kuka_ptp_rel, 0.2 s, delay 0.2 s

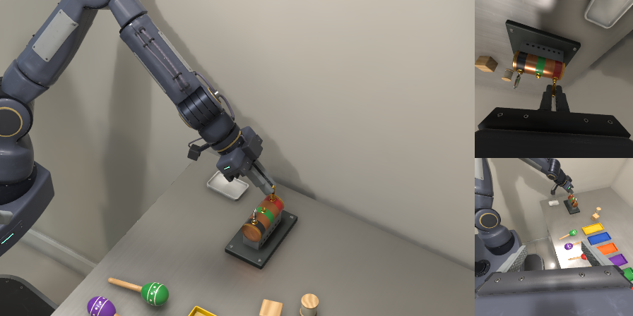R joints -20 -3 -2 101 25 68 104, 363 -58 353, 12 72 -68, 99 -10 7, 110. L joints 48 27 33 98 -78 22 54, 576 443 119, 65 21 -73, -34 94 -3, 7. Torso joints 507. Camera 1206 -476 1320, -43 56 -71, 78 63 2

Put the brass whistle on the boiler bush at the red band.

R: PTP_REL {A1 0.02, A2 0.09, A3 -0.03, A4 -0.05, A5 0.02, A6 0.00, A7 -0.04}
L: PTP_REL {A1 -0.09, A2 0.11, A3 -0.06, A4 -0.06, A5 -0.09, A6 0.02, A7 0.07}
L: GRIP(12.2)
